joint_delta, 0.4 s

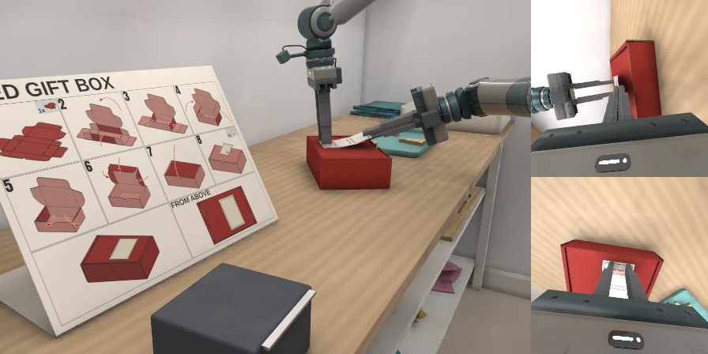R joints 80 14 -122 48 109 -64 19, 723 -192 87, -10 -2 -99, 22 -97 0, 27. L joints 32 -11 -82 66 -40 -73 7, 622 -209 95, 93 -5 -36, -37 -8 -93, 0. Torso joints 846. Base. Camera 671 899 315, 17 -94 -29, -98 -18 0

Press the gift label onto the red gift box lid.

R491496502488498503495500 L500499499495502502502499 B500500500
